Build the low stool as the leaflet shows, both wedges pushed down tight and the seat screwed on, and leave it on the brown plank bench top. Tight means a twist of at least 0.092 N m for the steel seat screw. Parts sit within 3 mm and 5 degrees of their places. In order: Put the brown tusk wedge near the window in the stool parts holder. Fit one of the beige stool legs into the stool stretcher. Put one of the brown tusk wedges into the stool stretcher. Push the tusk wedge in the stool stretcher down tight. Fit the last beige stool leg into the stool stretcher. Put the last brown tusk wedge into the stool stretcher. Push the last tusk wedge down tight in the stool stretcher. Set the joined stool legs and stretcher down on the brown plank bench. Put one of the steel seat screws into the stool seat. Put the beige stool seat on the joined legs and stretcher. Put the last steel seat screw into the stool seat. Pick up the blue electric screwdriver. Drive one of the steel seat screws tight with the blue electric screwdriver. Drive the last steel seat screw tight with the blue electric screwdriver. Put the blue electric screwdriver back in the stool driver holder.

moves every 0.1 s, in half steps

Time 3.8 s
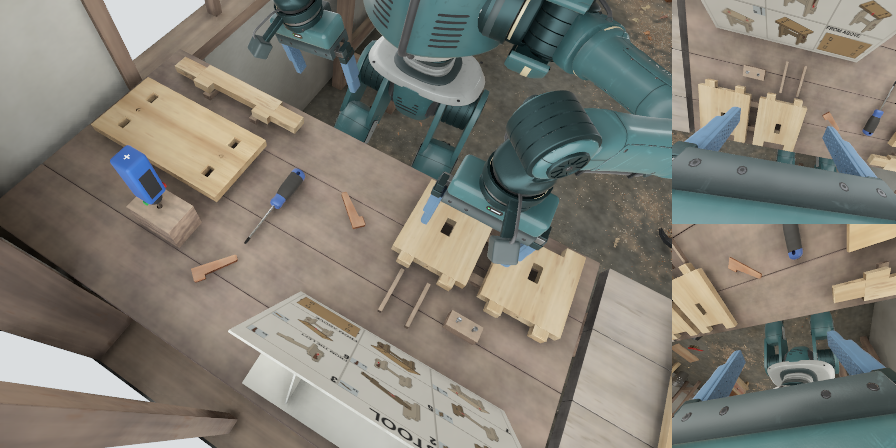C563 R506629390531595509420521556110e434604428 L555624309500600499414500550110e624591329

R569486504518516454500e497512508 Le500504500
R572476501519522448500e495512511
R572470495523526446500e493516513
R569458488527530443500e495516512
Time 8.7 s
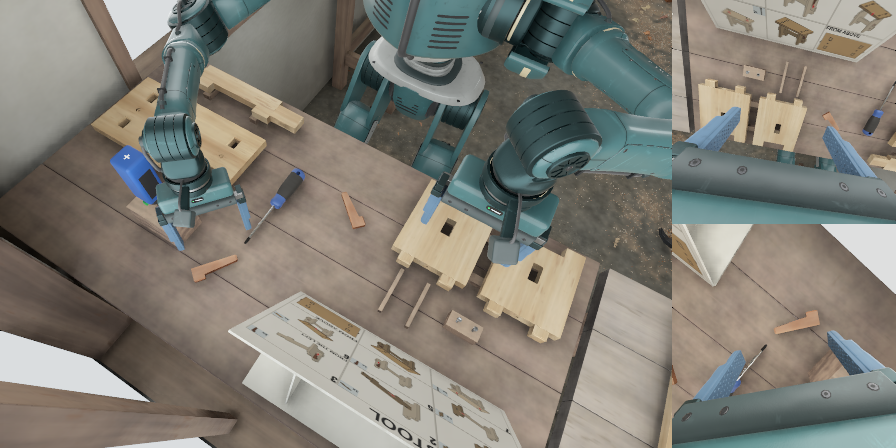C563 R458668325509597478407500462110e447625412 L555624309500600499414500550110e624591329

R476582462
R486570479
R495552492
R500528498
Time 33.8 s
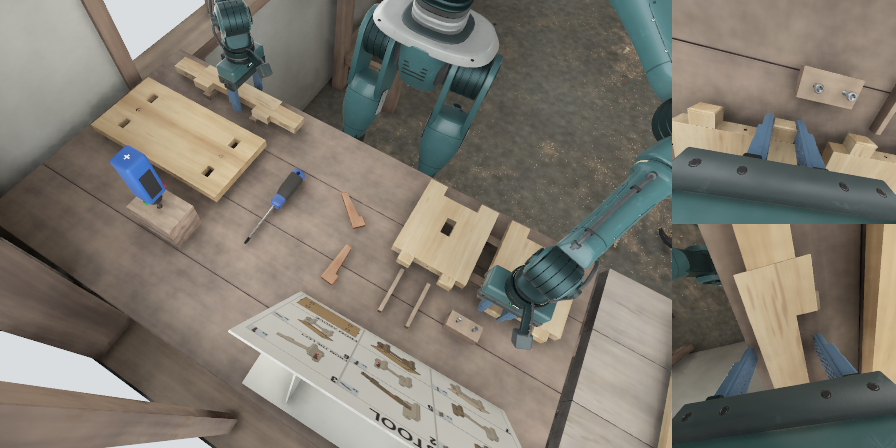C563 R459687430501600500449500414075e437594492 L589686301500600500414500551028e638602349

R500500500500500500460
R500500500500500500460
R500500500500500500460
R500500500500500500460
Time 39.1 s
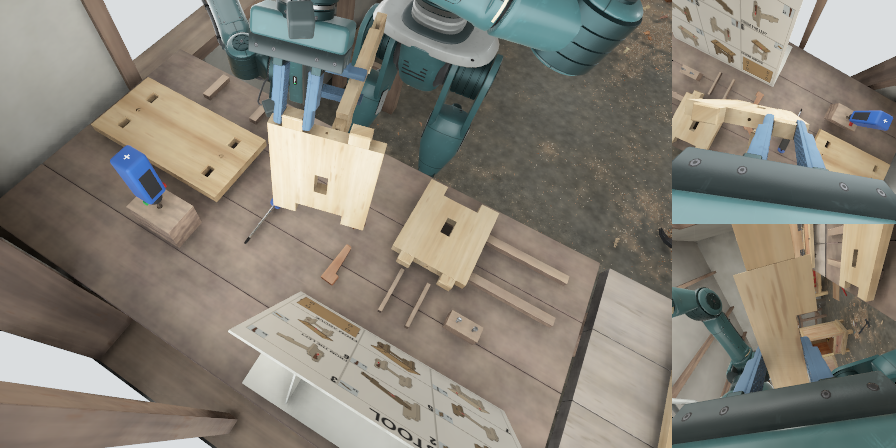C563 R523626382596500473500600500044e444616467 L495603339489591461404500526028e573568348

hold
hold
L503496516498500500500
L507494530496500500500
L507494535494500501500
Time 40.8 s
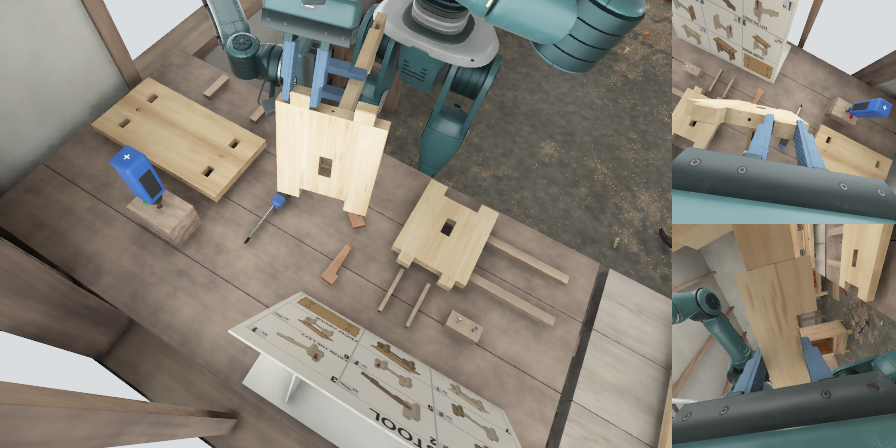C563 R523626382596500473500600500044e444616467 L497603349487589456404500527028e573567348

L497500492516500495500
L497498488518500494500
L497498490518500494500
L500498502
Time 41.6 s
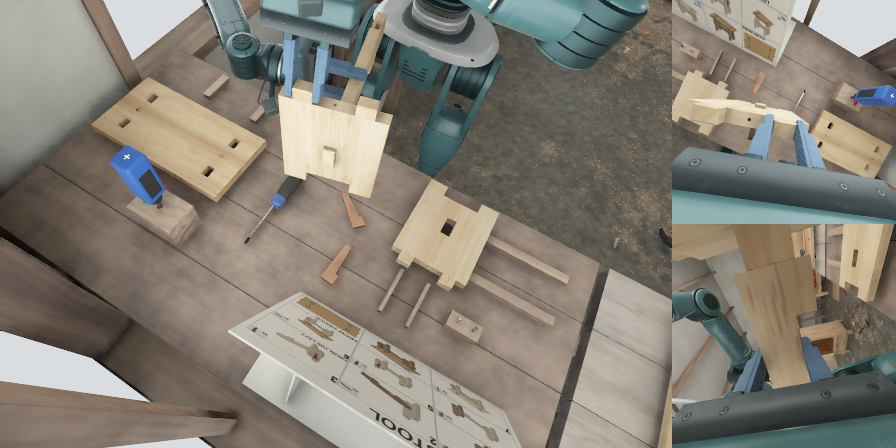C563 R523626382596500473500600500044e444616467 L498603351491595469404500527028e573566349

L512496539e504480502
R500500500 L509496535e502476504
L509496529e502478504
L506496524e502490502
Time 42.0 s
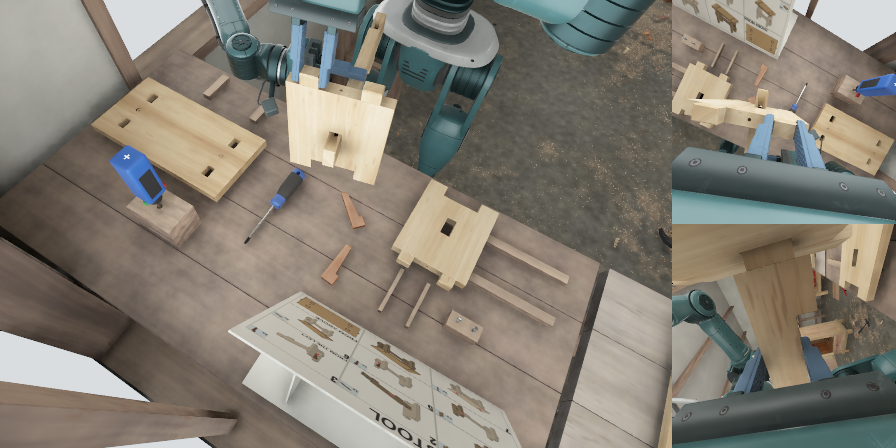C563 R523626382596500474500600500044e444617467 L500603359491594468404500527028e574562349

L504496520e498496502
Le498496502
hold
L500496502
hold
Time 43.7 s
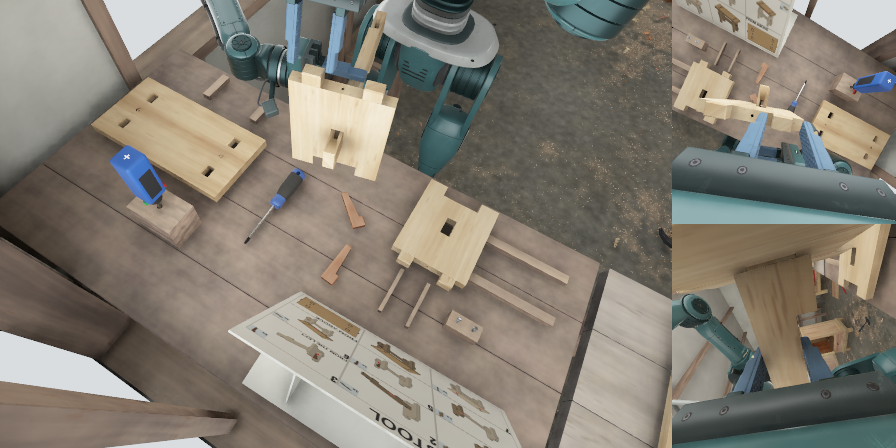C563 R523626382597500474500600502044e444616467 L500596361491595469404500527040e574558350

L496448474507488505500
L492484453513480511500
L490526437515474515500
L489550427518470516500
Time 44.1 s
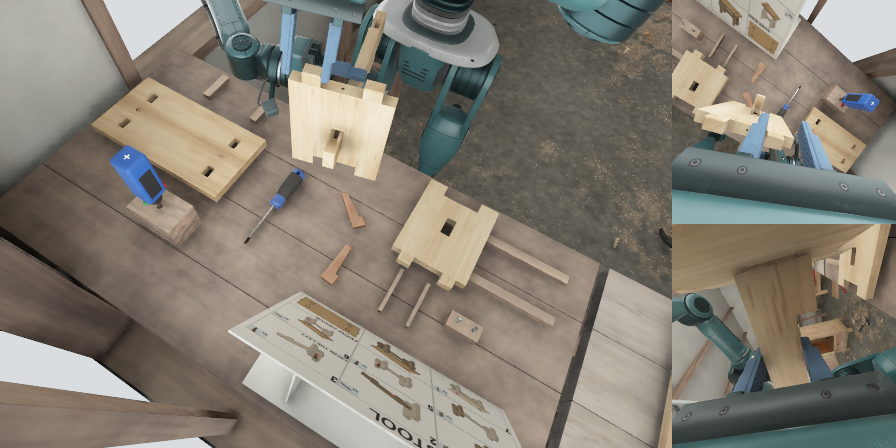C563 R523626382597500474500600502044e444616467 L499596350487596477401490512040e576558349

L489554427518470516500
L493560428518470516500
L498570430515470515500
L504580431515470515500
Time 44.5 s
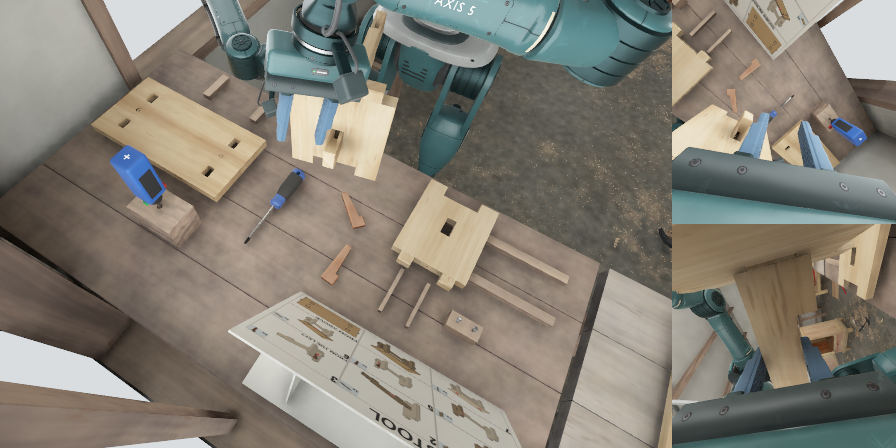C563 R523626382597500474500600502044e444616467 L497609335481597486403479488040e581568345

L508586437515470515500e531550485
L513590441513472513500
L515592444511472511500
L517594446511470509500
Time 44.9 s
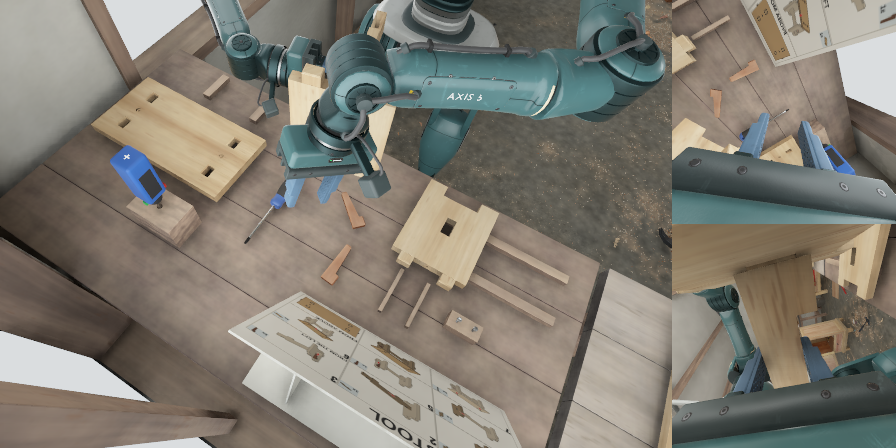C563 R523626382597500474500600502044e444616467 L500629323475596491410473465040e586580342

L519594446513470507500
L524598452512470501500
L529600463512470497500e501540506
L534600477511472493500
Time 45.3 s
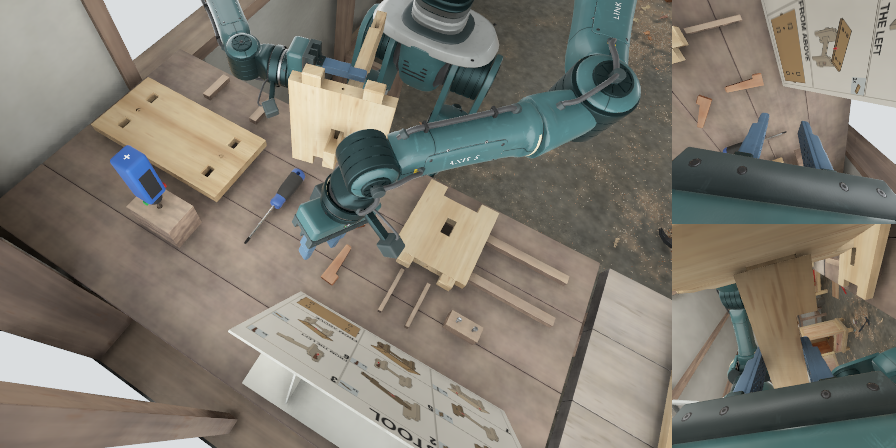C563 R523626382597500474500600502044e444616467 L505649314477597494420478444040e588590343

L541602488511474489500
L544604498511476487500
L542602502513476485500
L534598503513472485500
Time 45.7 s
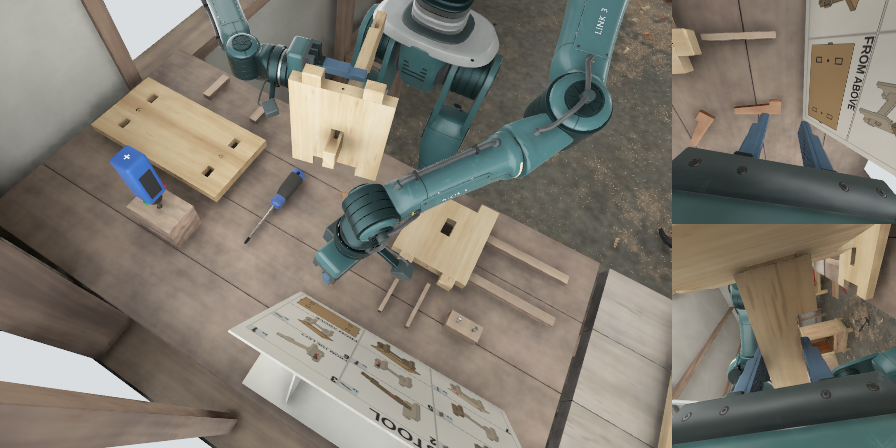C563 R523626382597501474500600502044e444616467 L514671313487599500430491429040e587599346

L522586504511472487500
L512566503507476489500
L504542502503482492500
L500520502
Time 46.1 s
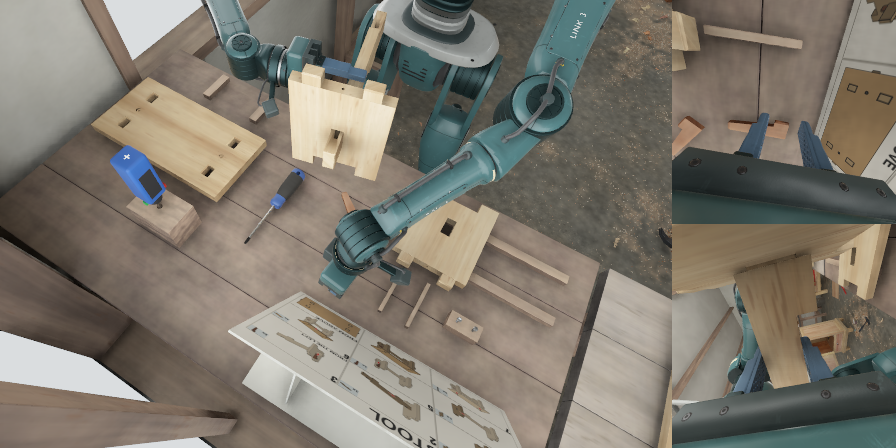C563 R523626382597500474500600502044e444616467 L516684314494600504442500418040e579605351

L500508502
L502500500500500500500
hold
L498500500
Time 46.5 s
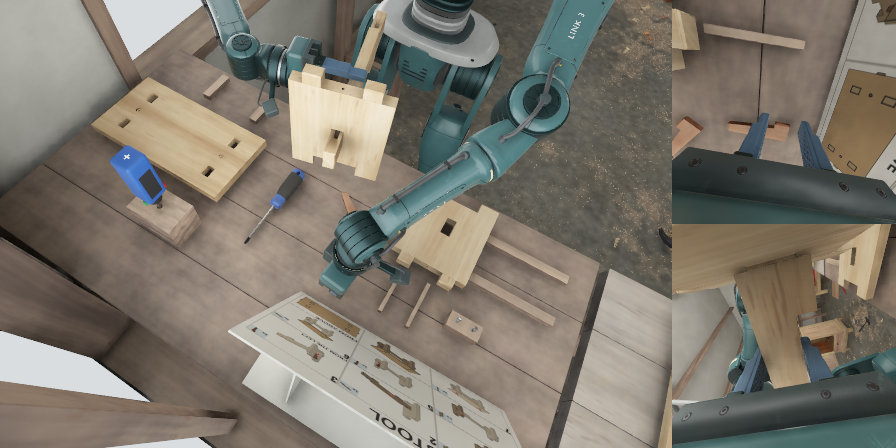C563 R523626382597500474500600502044e444616467 L516684314494600504442500418040e578606352

L492510505502500500500
L489520509504502500500
L491524507
L496522502
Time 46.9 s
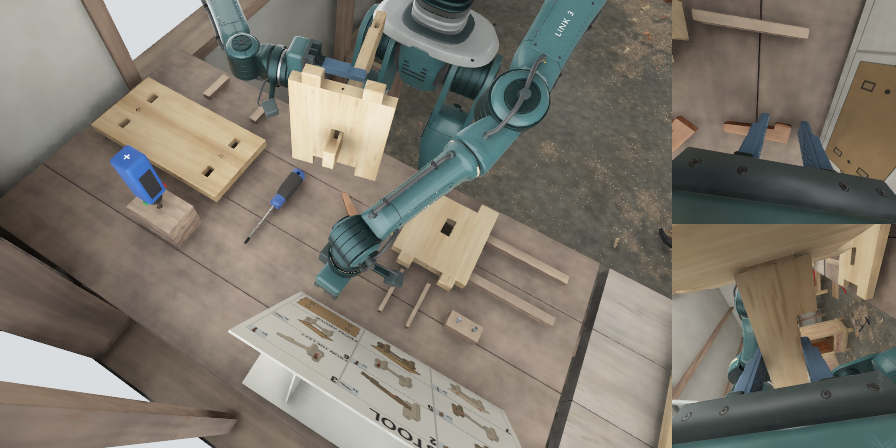C563 R523626382597500474500600502044e444616467 L515688315495600506442502419040e573607355

L500514500
hold
hold
L500500500500500500460
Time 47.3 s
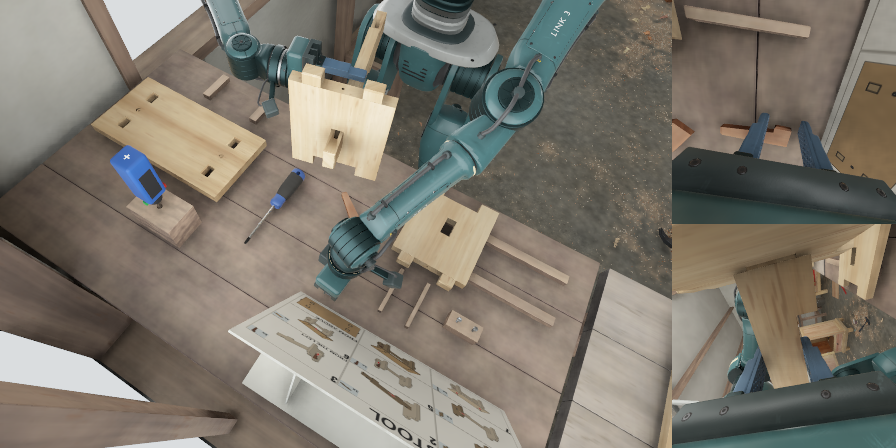C563 R523626382597500474500600502044e444616467 L515690315495600506442502419038e571608357

hold
hold
hold
hold
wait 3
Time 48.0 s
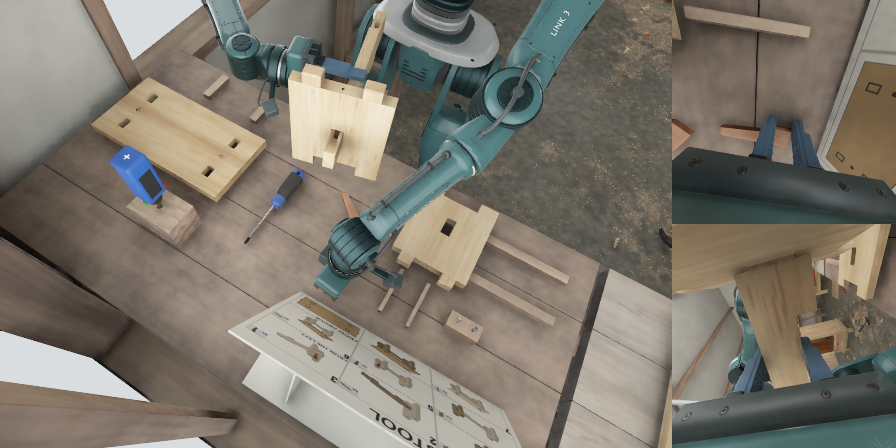C563 R523626382597500474500600502044e444616467 L515690315495600506442502419021e571608357

L500476500
L500450500
L498426502499506508500e562468450
L498420504501514516500
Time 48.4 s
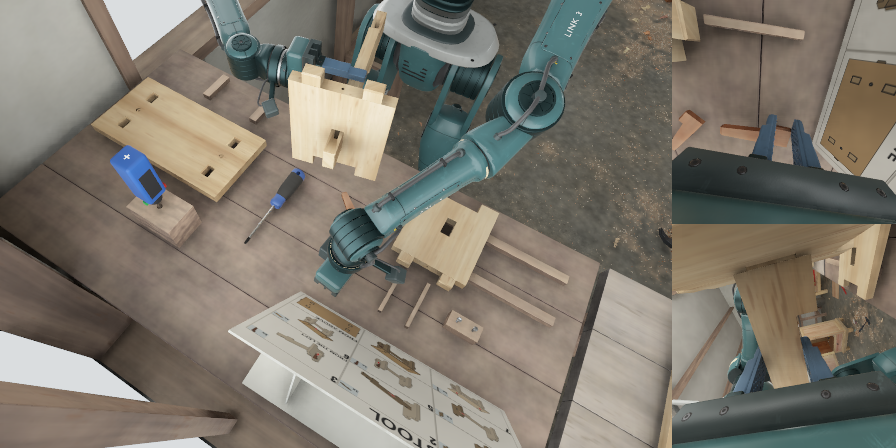C563 R523626382597500474500600502044e444616467 L514681315493600505441500420021e578604351

L499430506502520524500
L495444507501522528500
L495452507501524530500
L496452504501524530500
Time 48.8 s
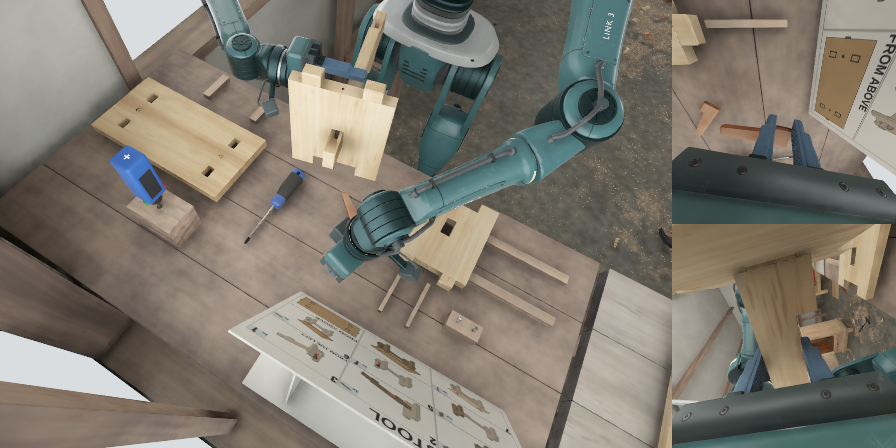C563 R523626382597500474500600502044e444616467 L514668316475597508430487430021e593601345

L496450504499522532500
L497448506497522532500
L497448506497522532500
L497446506497520532500
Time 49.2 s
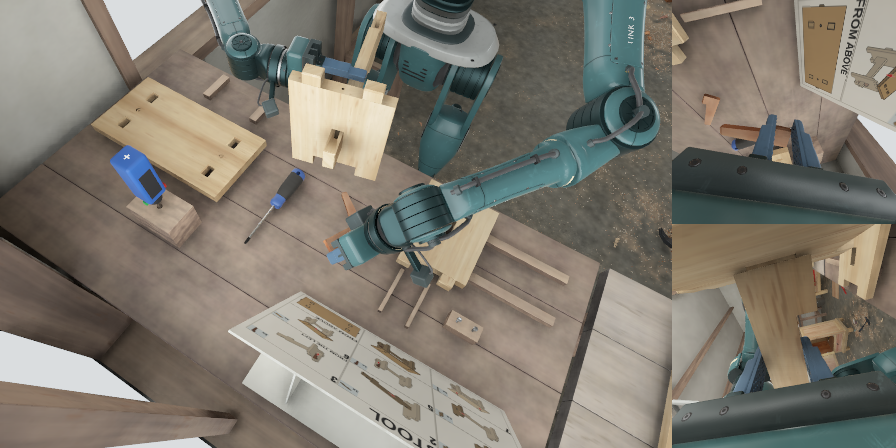C563 R523626382597500474500600502044e444616467 L513657317455589512424469442021e604602343

L496444504495518533500
L497444506493518533500e544500500
L497440506491516535500
L496438504491514535500
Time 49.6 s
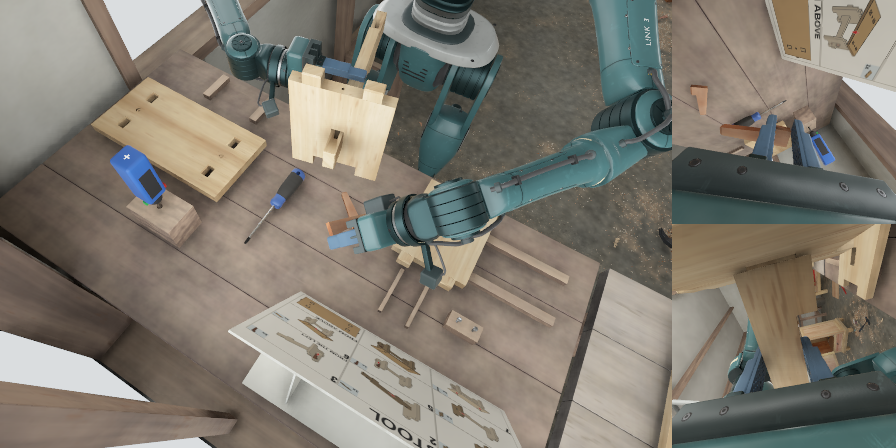C563 R523626382597500474500600502044e444616467 L512645318437576514428448454021e614602344

L498438504489514535500
L498438504487514535500
L501438506487512533500
L499434506487510535500
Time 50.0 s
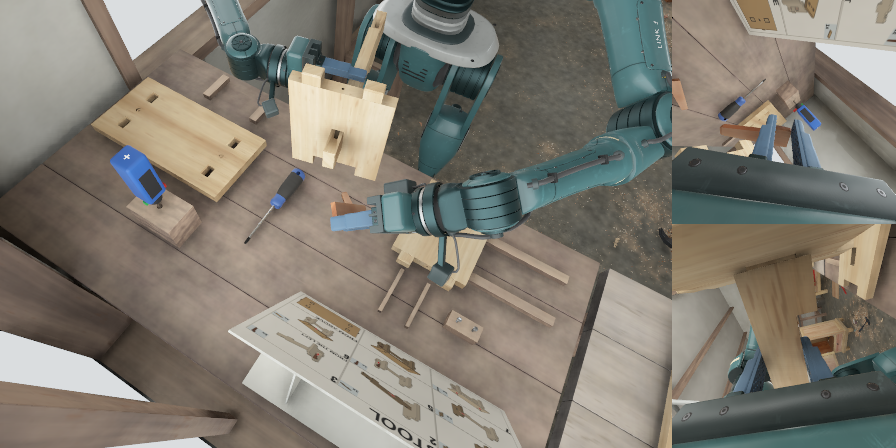C563 R523626382597500474500600502044e444616467 L512632319421559515439428466021e621605345

L499432506485510535500
L501432506485510534500
L503430506485512534500
L501428506483512534500e511508507
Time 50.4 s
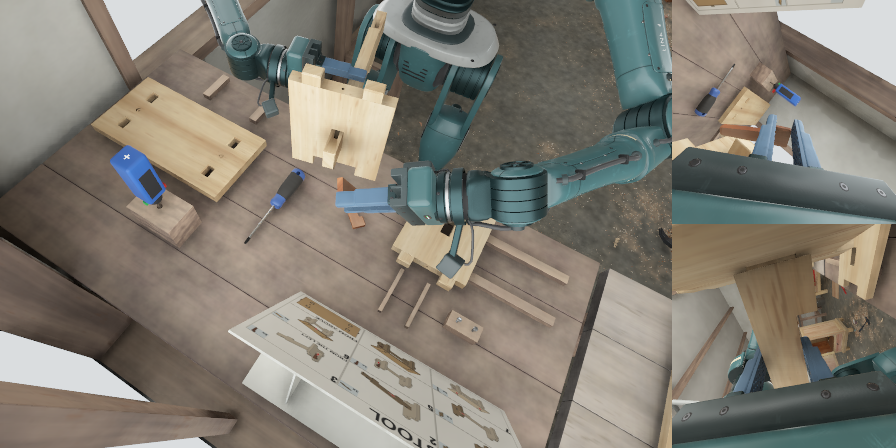C563 R523626382597500474500600502044e444616467 L512619320411543516455414477021e626608348

L499430510483512532500
L497430514483512534500
L490440523487514533500
L481450530489516533500
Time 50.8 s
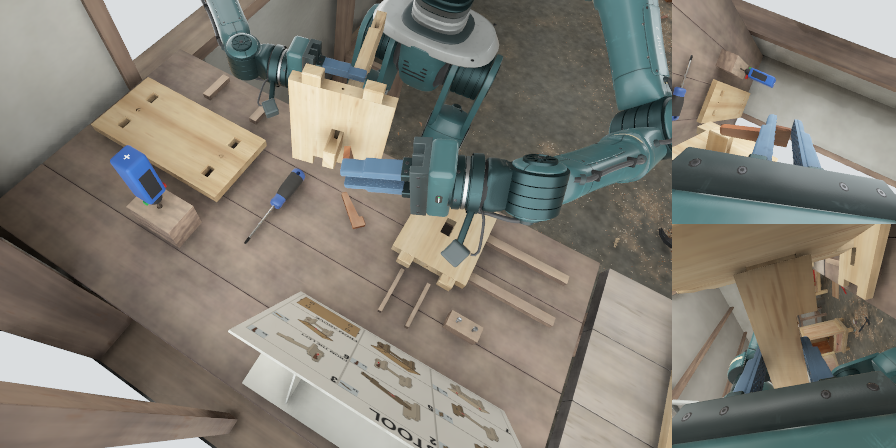C563 R523626382597500474500600502044e444616467 L511603323404520521478403493021e625611349

L470466543493516533500
L462484550497516528500
L470504541498514520500
L482516524499508512500
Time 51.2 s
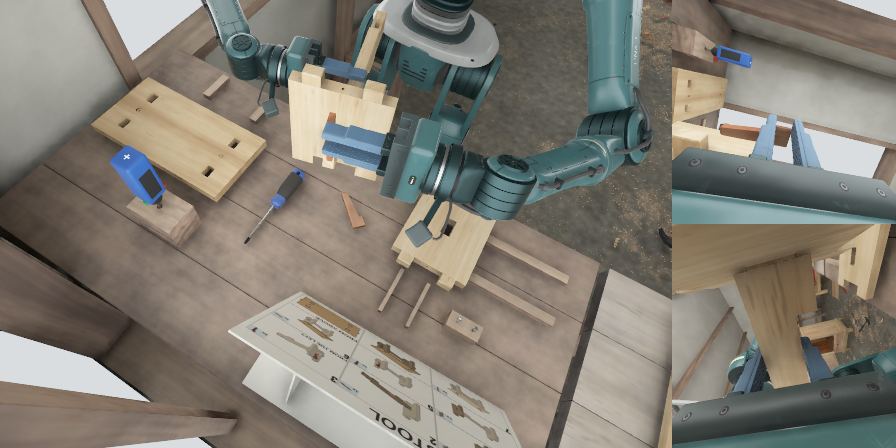C563 R523626382597500474500600502044e444616467 L505599332405502532498400498021e618619352

L493516511501504506500
hold
hold
hold
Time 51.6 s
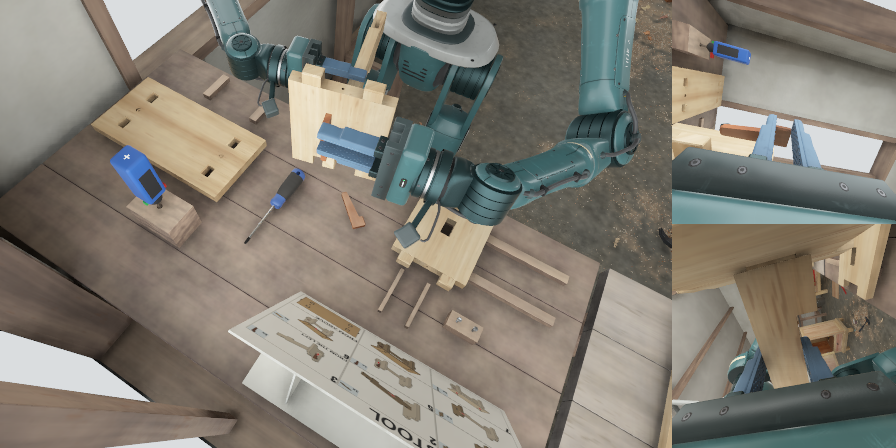C563 R523626382597500474500600502044e444616467 L504601333406499534501400498021e616621354

L508500523
L517500549
L520502566498500500500e545508514
L520506566e543506514
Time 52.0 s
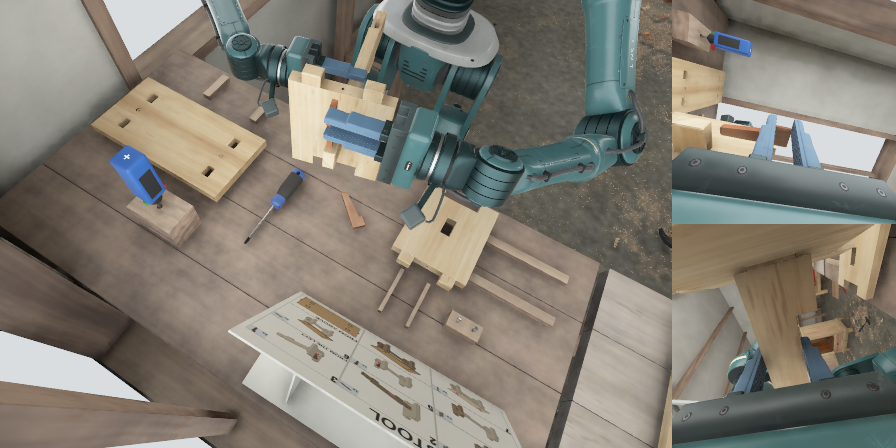C563 R523626382597500474500600502044e444616467 L506601341406499533500400499021e622622356

L515516549
L508522525
L503522510
L500520504
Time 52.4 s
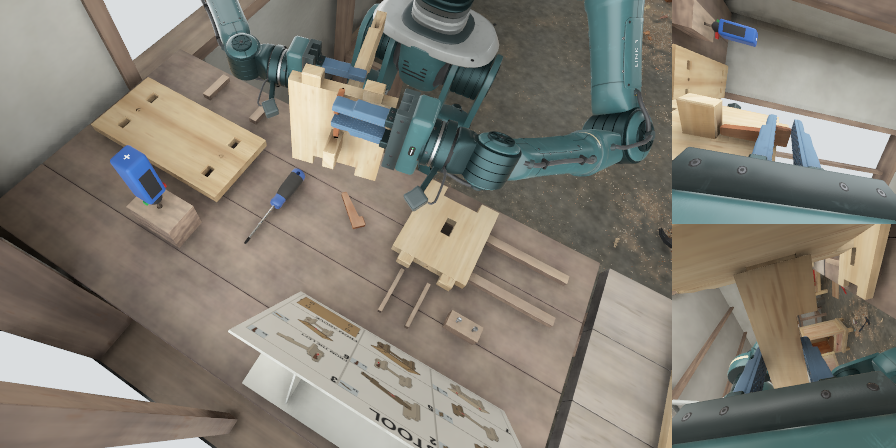C563 R523626382597500474500600502044e444616467 L508604348406499534500400499021e626625358

L500512502
hold
hold
L500516502
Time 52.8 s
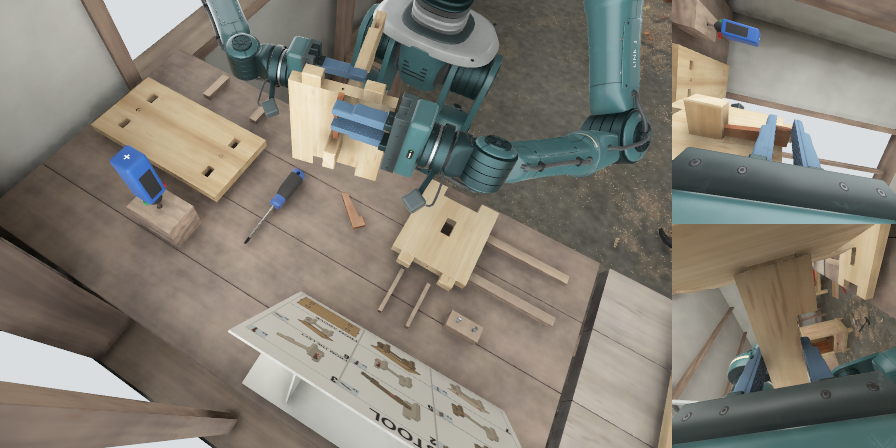C563 R523626382597500474500600502044e444616467 L508606349406499534501400499021e626625359

L500532502
L500542504
L502540504
L502534504
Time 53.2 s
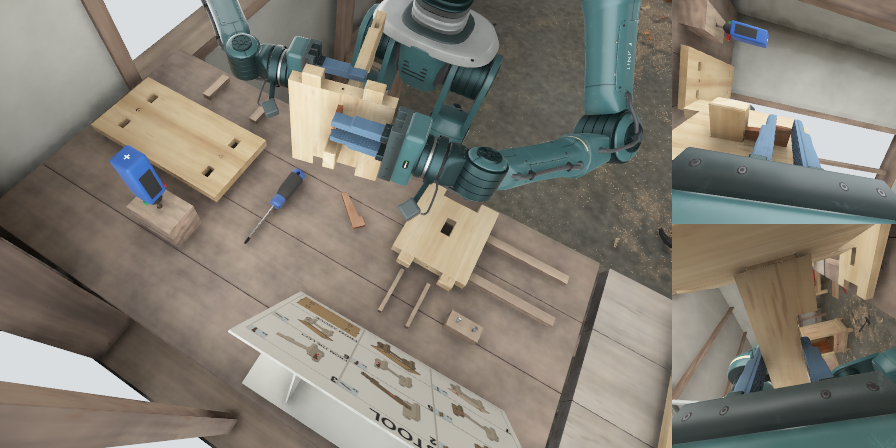C563 R523626382597500474500600502044e444616467 L509613349406499534501400499021e626629362

L500526502
L500520502
L500518502
L500512502
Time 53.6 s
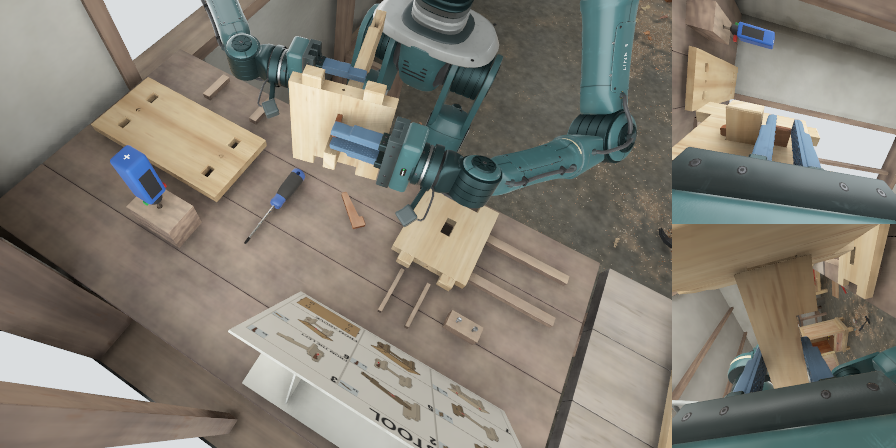C563 R523627382597501474500600502044e444616467 L509618349406499534501400499021e626631364

L500504502500500500514
L502500502500500500506
hold
L500500500
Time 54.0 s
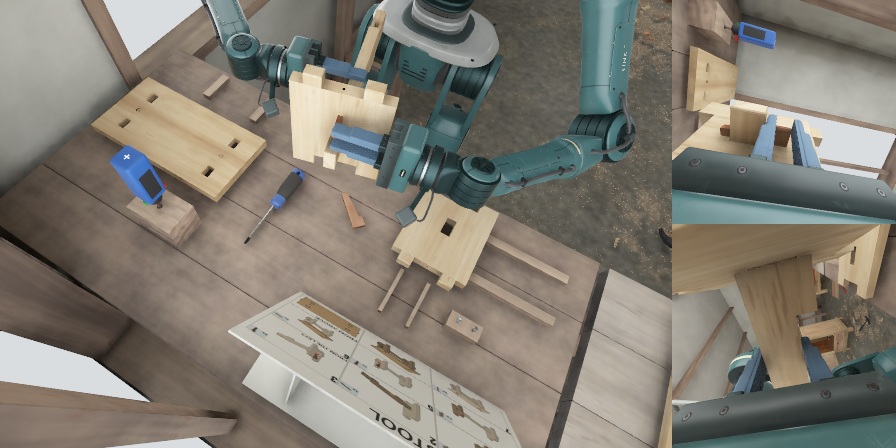C563 R523626382597501474500600502044e444616467 L509619350406499534501400499021e626631365

hold
hold
L502500500
L512500497
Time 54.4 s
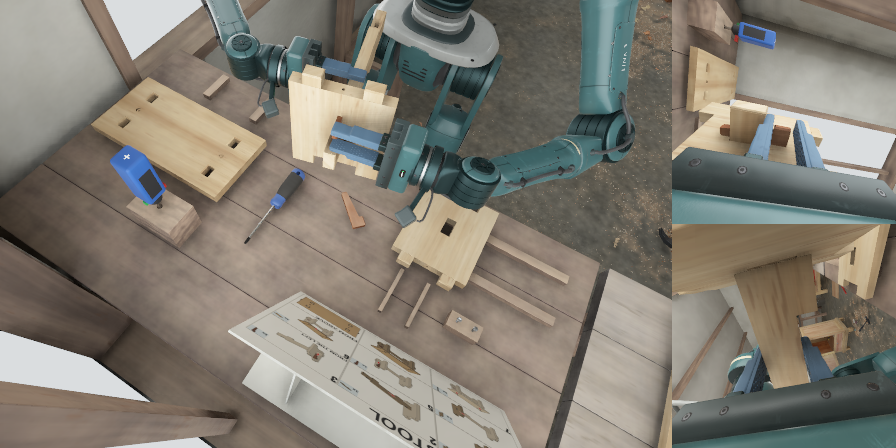C563 R523626382597501474500600502044e444616467 L509619349406499534501400499027e626631365

L519500492
L523500492
L522502494500500500540
L514506497500500500540
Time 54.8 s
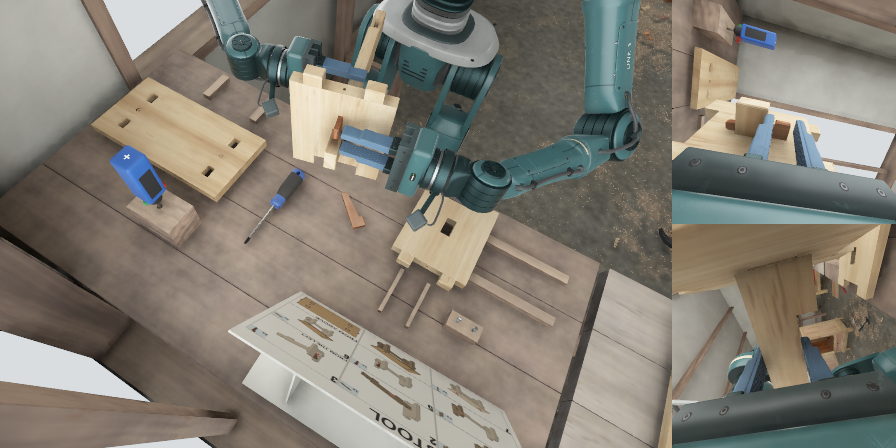C563 R523626382597500474500600502044e444616467 L513619348406499534501400499027e629631365

L504510502500502500540
L500514504500502500540
L500516504500500500540e504500500
L500514504500500500540e504500500
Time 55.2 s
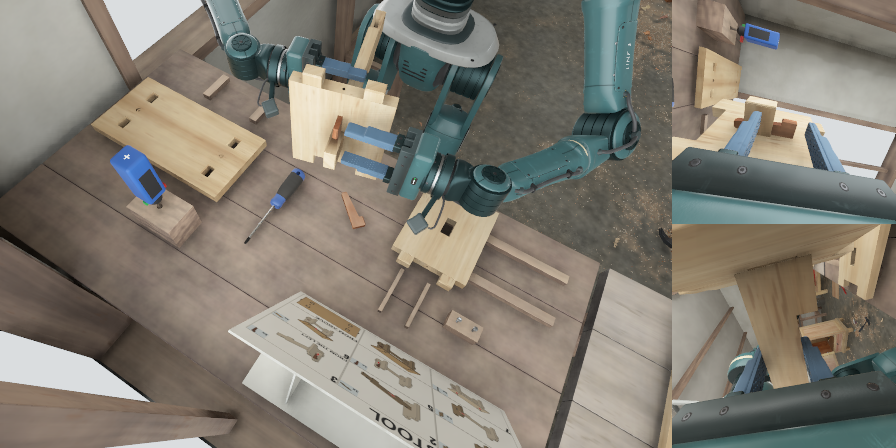C563 R523626382597500474500600502044e444616467 L513621348406499534501400499059e629631366

L500514502500500498533e502502502
L500514504
L500514504
L500508502
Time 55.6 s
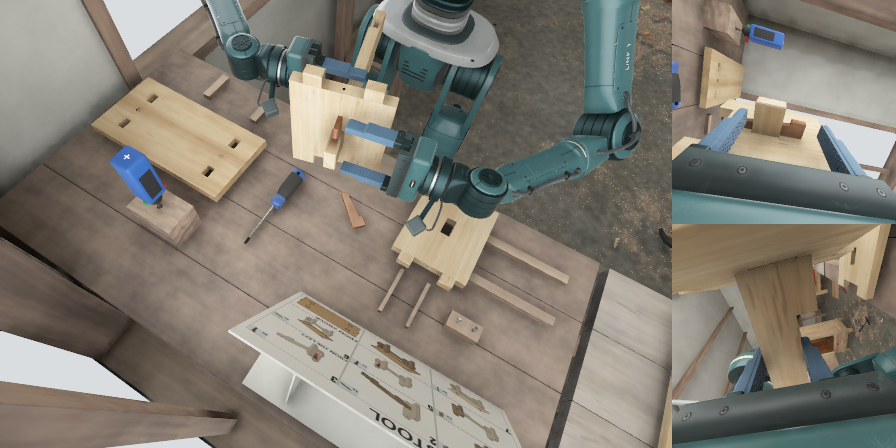C563 R523626382597500474500600502044e444616467 L514625349406500534500400499096e630632367

L498502500
L488500505
L475500510
L469500513
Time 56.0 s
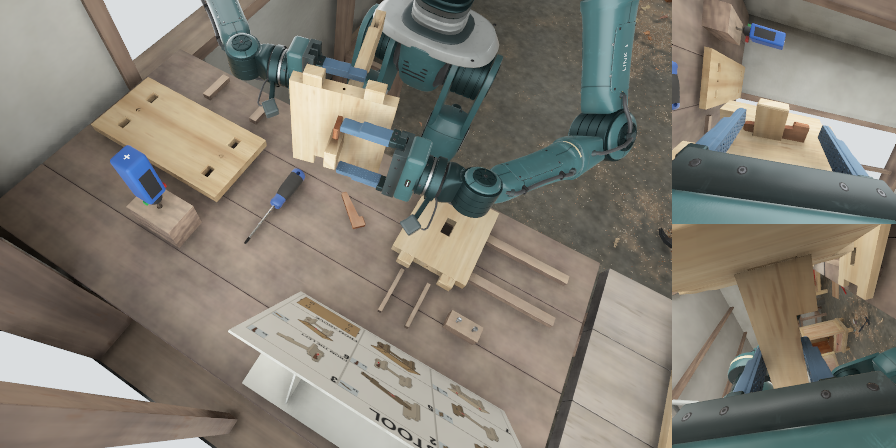C563 R523626382597501474500600502044e444616467 L511625350406500534500400499096e628633367

L473500511500500500480
L484502505
L494504503
hold
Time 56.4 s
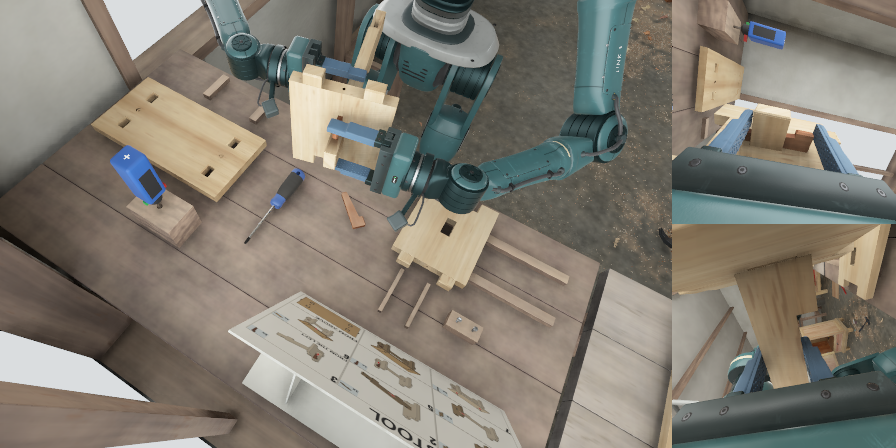C563 R523626382597500474500600502044e444616467 L507626351406500534500400499080e625634366

hold
L500500500500500500487
hold
L500500502
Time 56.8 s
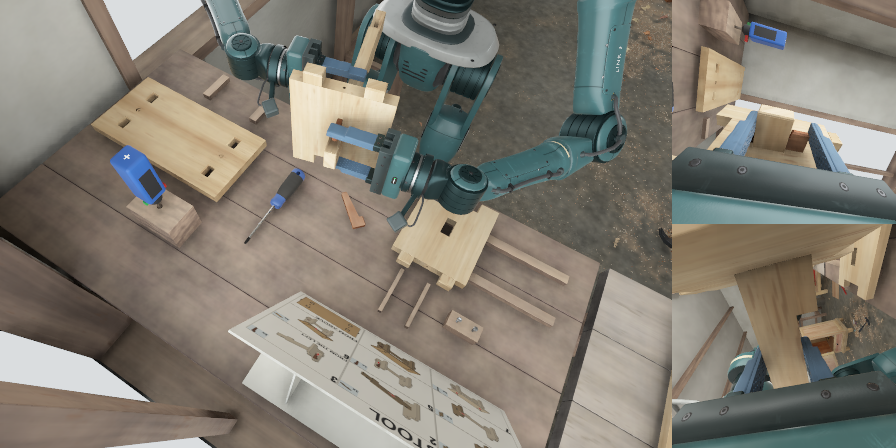C563 R523626382597500474500600501044e444616467 L507626351406500534500400499065e625634367

L500500502
hold
hold
L502502502
hold
hold
L500500500
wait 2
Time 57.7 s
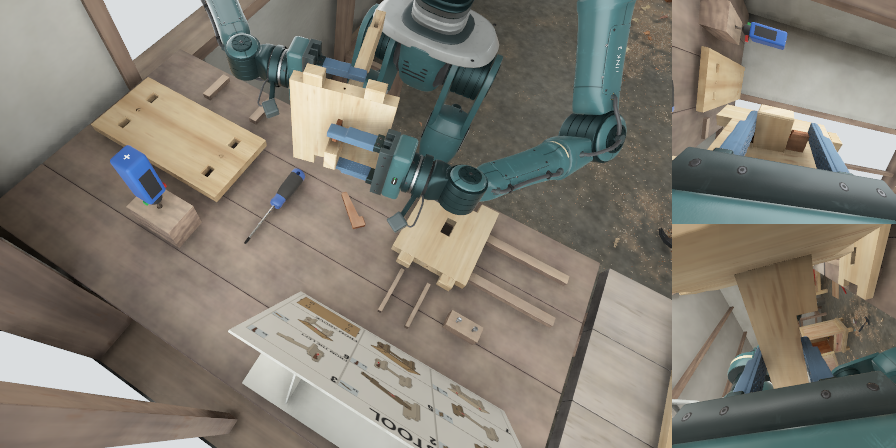C563 R523626382597500474500600501044e444616467 L507627351406499534500400498065e625634367

L500498502498500500500
hold
hold
L500500500500500500519
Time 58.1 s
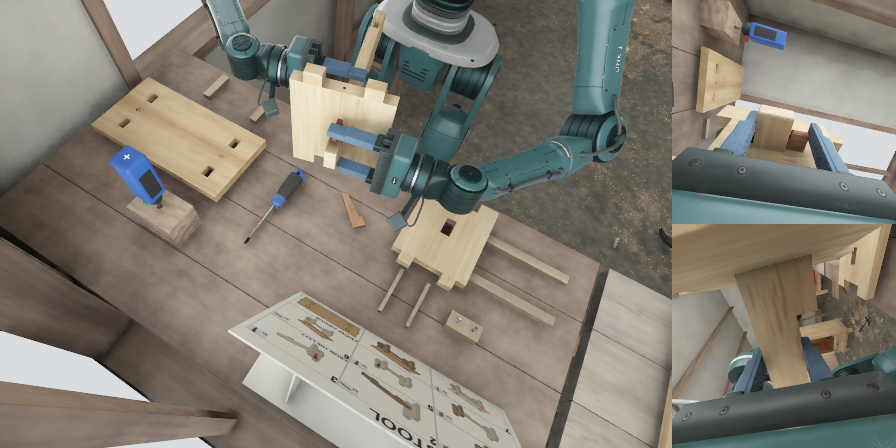C563 R523626382597500474500600501044e444616467 L507626351406500534500400499065e625634367

hold
hold
hold
L504500500
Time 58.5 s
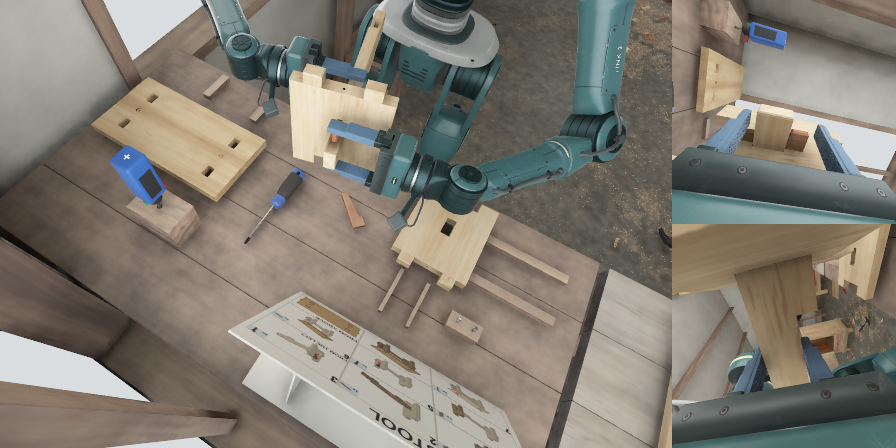C563 R523626382597500474500600502044e444616467 L507626351406500534500400499084e625634367

L523500492
L547502484498500498466
L564510474495500492500
L566522470493500485500
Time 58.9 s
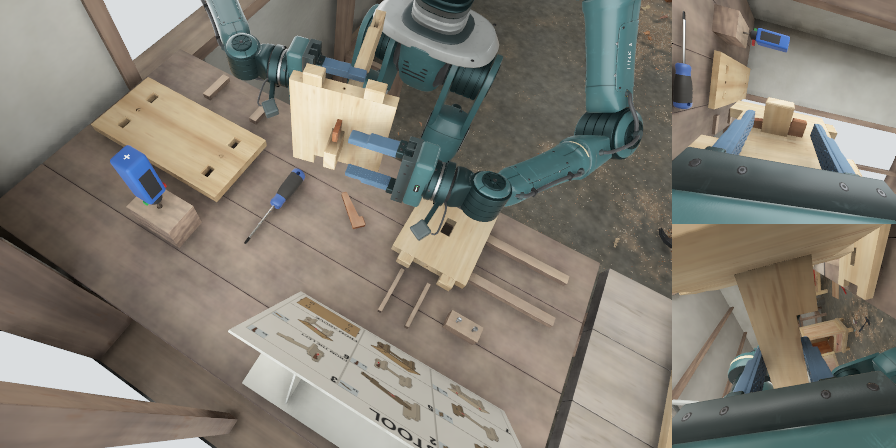C563 R523626382597500474500600502044e444616467 L517628347406504534496400501070e631632367

L552534473488502475500
L534542477483502467500e531454471
L526544478483502465500
L526546478483502463500
